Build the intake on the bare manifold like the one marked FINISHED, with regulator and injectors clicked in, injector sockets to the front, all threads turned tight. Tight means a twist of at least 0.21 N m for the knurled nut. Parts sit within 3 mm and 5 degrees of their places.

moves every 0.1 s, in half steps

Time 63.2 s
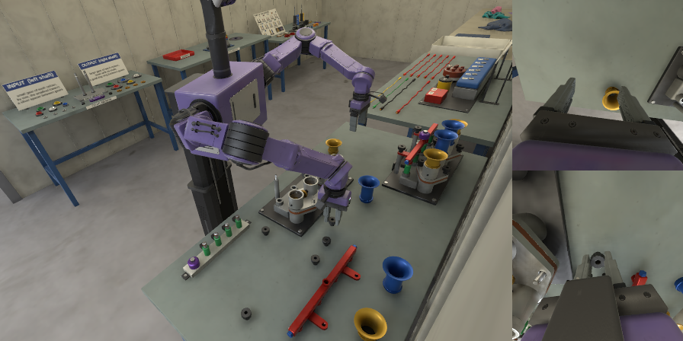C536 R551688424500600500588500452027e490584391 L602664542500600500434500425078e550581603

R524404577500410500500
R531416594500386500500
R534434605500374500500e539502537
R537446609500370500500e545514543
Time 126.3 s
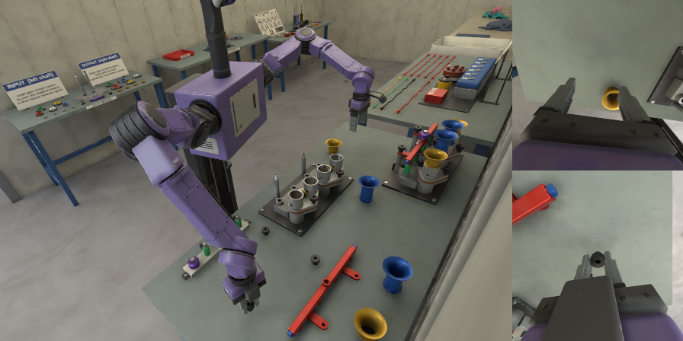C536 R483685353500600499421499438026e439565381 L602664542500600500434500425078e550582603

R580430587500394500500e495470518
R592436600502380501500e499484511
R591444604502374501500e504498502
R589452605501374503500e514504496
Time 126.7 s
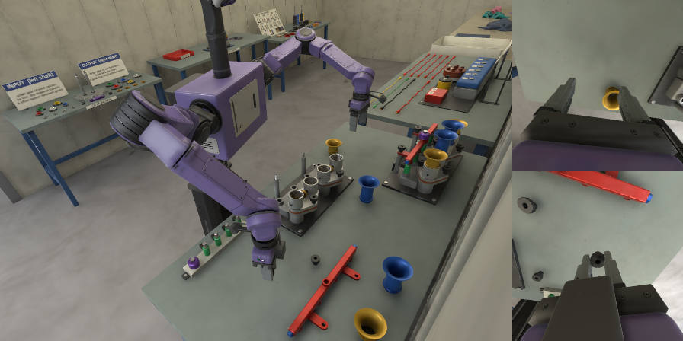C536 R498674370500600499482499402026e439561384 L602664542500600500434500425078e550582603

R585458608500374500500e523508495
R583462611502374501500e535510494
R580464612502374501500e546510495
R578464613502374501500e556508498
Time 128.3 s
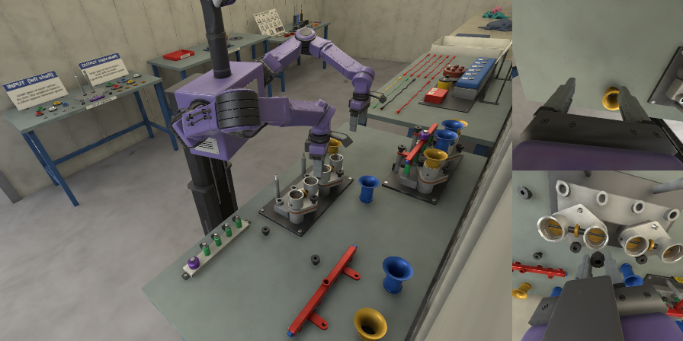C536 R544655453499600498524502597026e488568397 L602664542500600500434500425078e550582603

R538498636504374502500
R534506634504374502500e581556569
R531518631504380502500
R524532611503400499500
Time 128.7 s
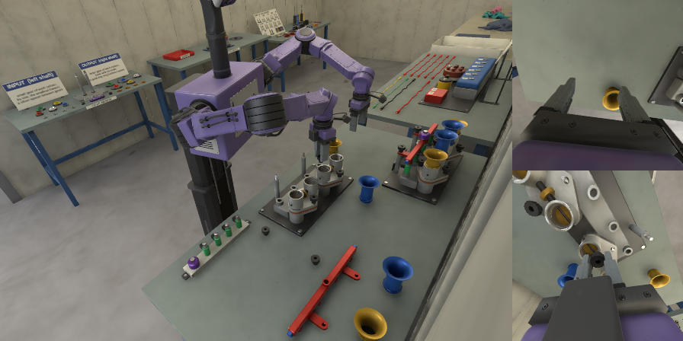C536 R549656476499600498452501588026e502576409 L602664542500600500434500425078e550582603

R517546582503426499500
R509558546503458499500
R503564520
R501548503
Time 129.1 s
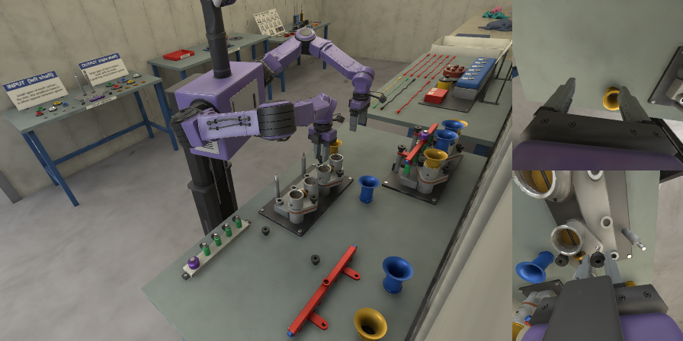C536 R551666484499600499431500572026e509585417 L602664543500600500434500425078e550582603

R499528497
hold
hold
hold
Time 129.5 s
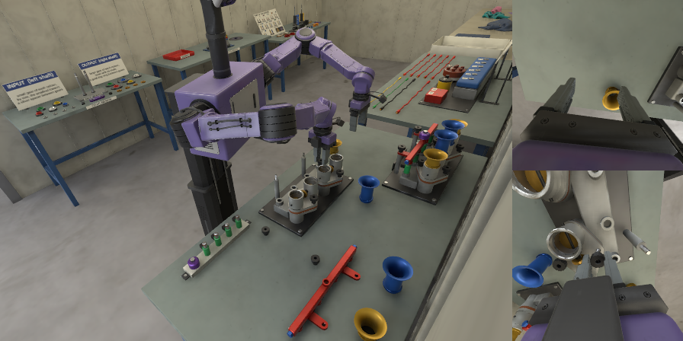C536 R551668484500600499431500572026e509586417 L602664542500600500434500425078e550582603

R500498500
R500496500
R500494500e499502497
Re499502497
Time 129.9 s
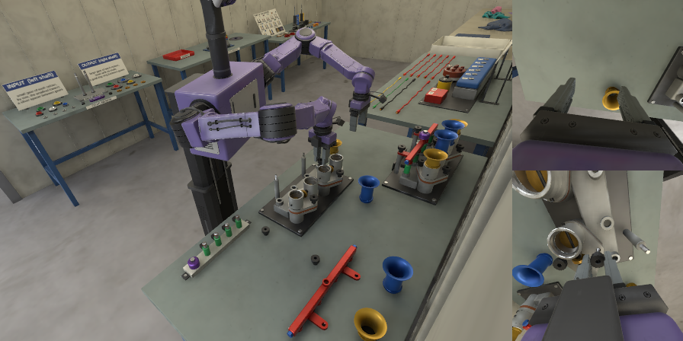C536 R551667484500600499431500573026e509586417 L602664542500600500434500425078e550582603

R497500501
R497506501
R497510501
R500514500
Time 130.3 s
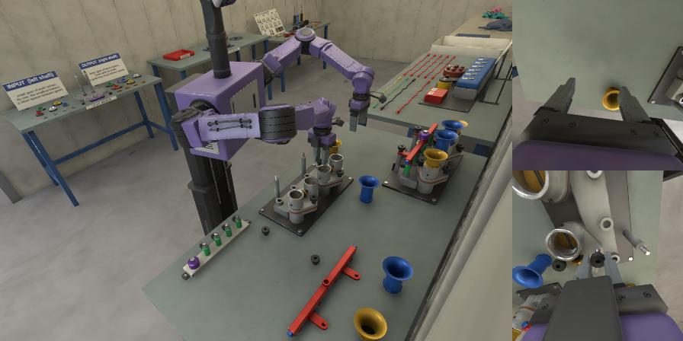C536 R551669484499600499431500573026e509587417 L602664542500600500434500425078e550582603

R500514500
R500514500
R500514500
R500514500
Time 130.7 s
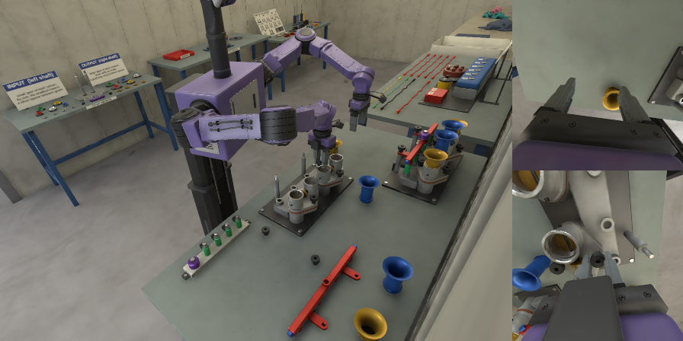C536 R551671484499600499431500573026e510588417 L602664542500600500434500425078e550582603

hold
hold
R500504500498548499500e501490507
R500504500498598499500
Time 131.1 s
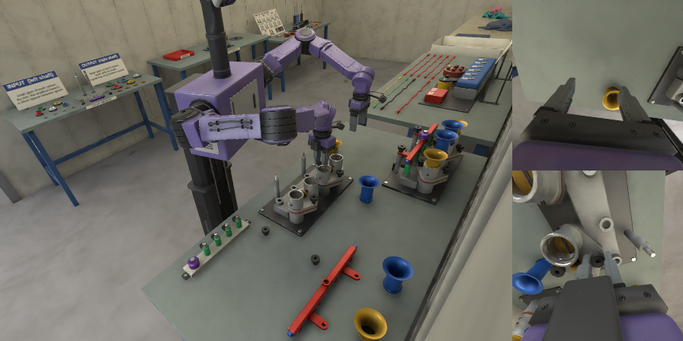C536 R551672484500600499442500581026e510588417 L602664542500600500434500425078e550582603

R500504500498636499500
R500504500498646499500e498450529
R500504500498648499500
R498504499498650499500e497450535
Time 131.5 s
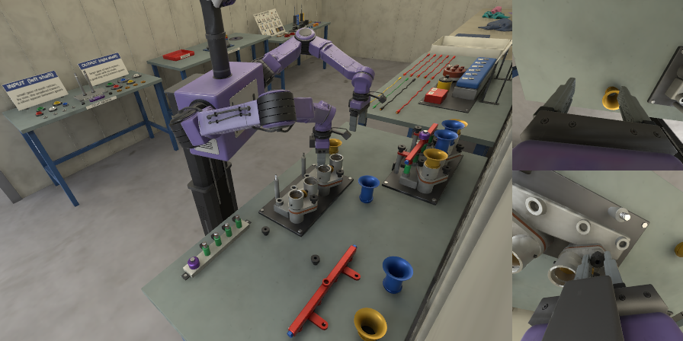C536 R551672484499600500524500597026e510580422 L602664542500600500434500425078e550582603

R498504499498650499500
R500502500498650499500
R499502502498648499500e491450550
R499502502498648499500
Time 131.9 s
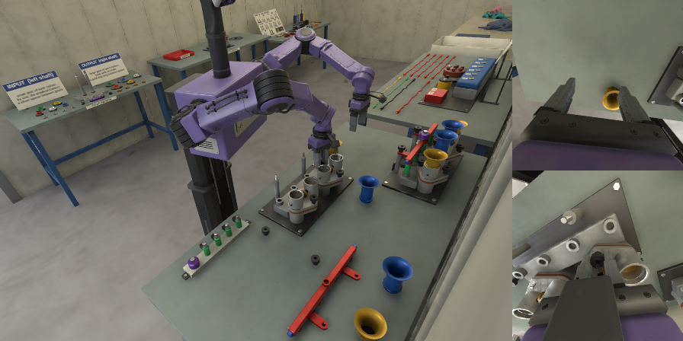C536 R551672484500600499591501542026e508570429 L602664542500600500434500425078e550582603

R499502502498648499500
R499502502498648499500
R500502500498648499500e485462558
R500502500498648499500e491478538
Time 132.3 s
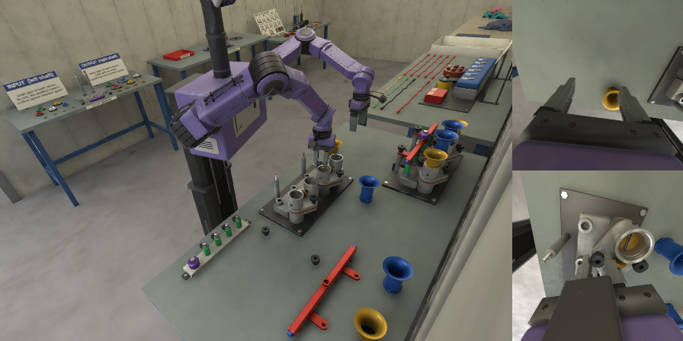C536 R551672484499600499590500456026e506563439 L602664542500600500434500425078e550582603

R500502500499646497500e496492516
R500502500499646497500e501500503
R500502500499646497500e500498504
R500502500498648499500e500498504
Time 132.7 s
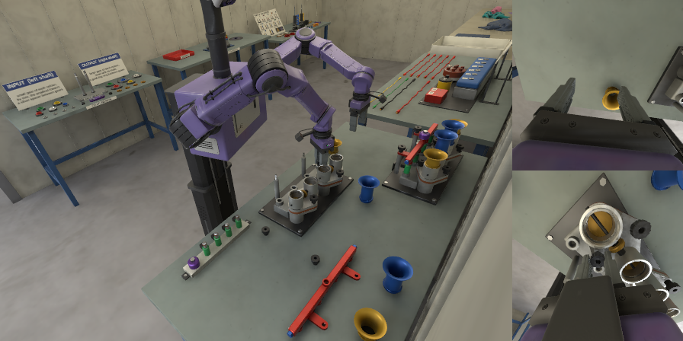C536 R551672484500600499523499403026e506562441 L602664542500600500434500425078e550582603

R500502500498648499500e500500504
R500502500498648499500e500502500
R500502500498646499500e499500502
R500502500498646499500e500498504
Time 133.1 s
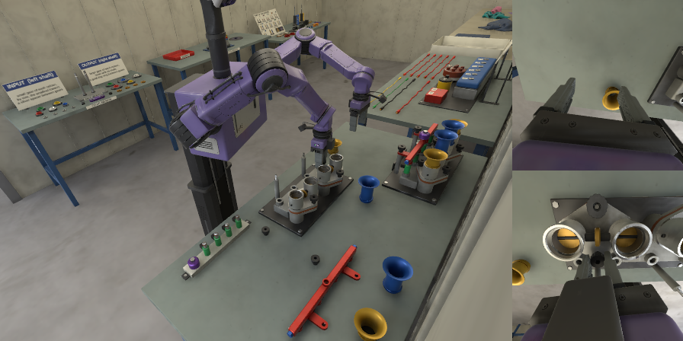C536 R551672484499600499439499421026e505561441 L602664542500600500434500425078e550582603

R500502500499648497500e499498506
R500502500499640497500
R500502500501598498500
R500500500500550500500
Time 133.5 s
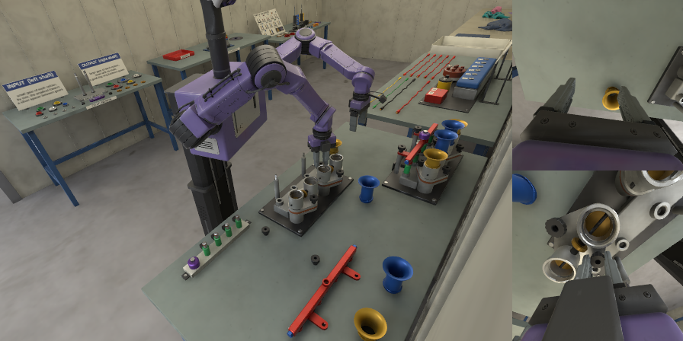C536 R551672484500600499401500483026e505560444 L602664542500600500434500425078e550582603

hold
hold
hold
R500500500500500500510
R500500500500500500507
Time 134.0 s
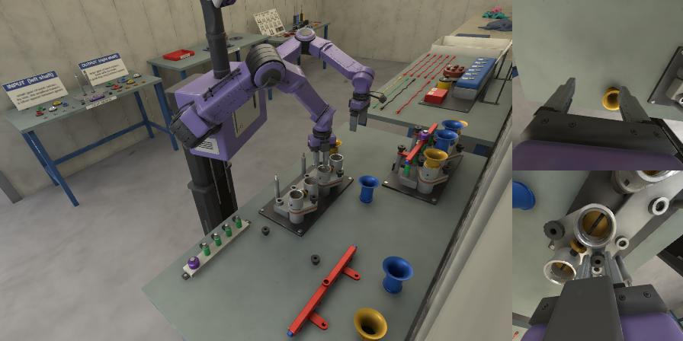C536 R551672484499600499401499486034e504560445 L602664542500600500434500425078e550582603

hold
hold
R498498499
R498482499500492500500e497494485
R500468500500478500500
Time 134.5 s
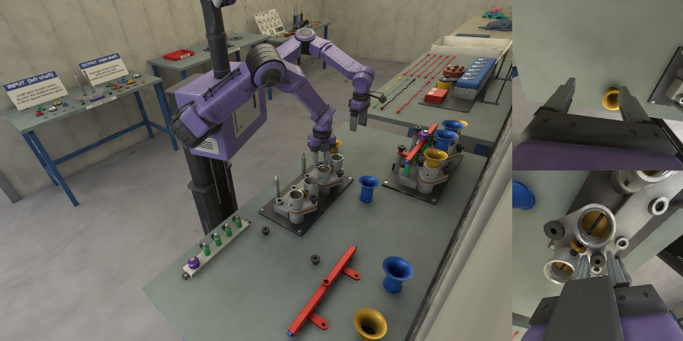C536 R551671484499600499401499485033e504559445 L602664542500600500434500425078e550582603

R500470500500440500500
R500484500502400501500e509518450
R500496500501370503500e516536441
R501500498501360503500
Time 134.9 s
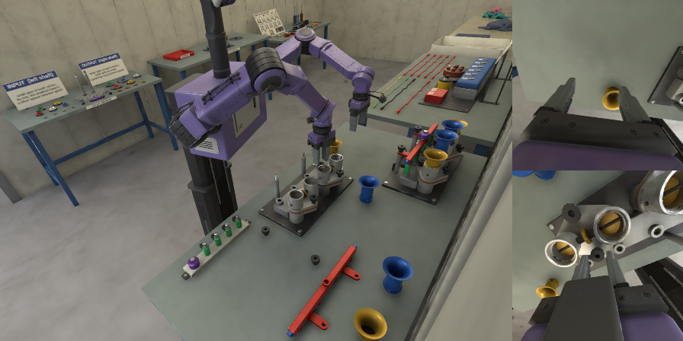C536 R551667485499600499420499440033e505561437 L602664543500600500434500425078e550582603

R501502498500358500500e517546443
R500500500502360501500
R499500502502360501500e514552449
R500500500499360502500
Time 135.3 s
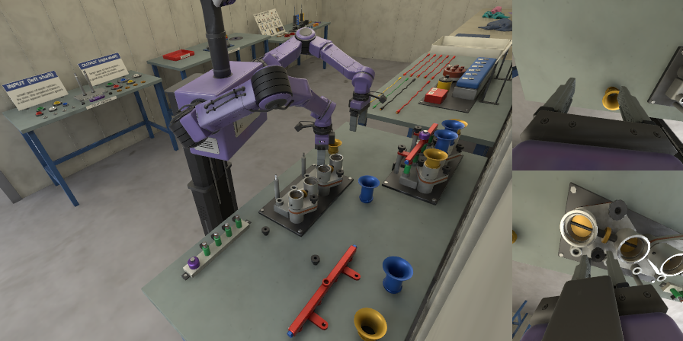C536 R551667485499600499493499400033e508569428 L602664542500600500434500425078e550582603

R500500500500358500500e509554457
R501500498500358500500
R498500499502358501500e507558463
R498500499501360503500
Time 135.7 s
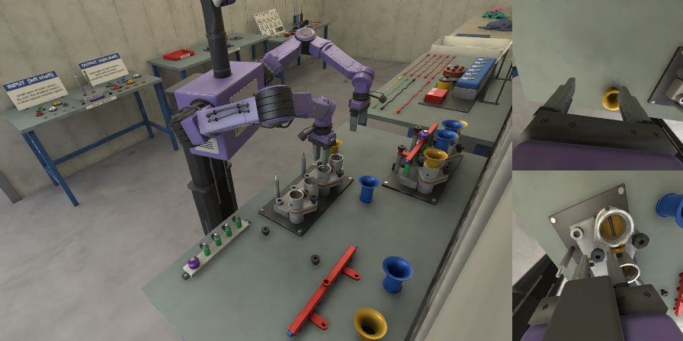C536 R551667484500600499571500430033e509578421 L602664542500600500434500425078e550582603

R498500499499360502500e504554472
R501500498500360500500
R500502500500358500500e503556479
R500502500502358501500
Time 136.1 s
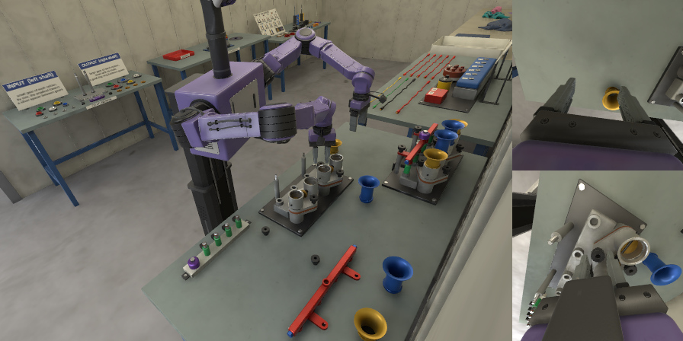C536 R551667484500600499600500507033e509587416 L602664542500600500434500425078e550582603

R500500500501358503500e500550484
R500500500499360502500e499548488
R500500500500358500500
R500500500502358501500e499548490
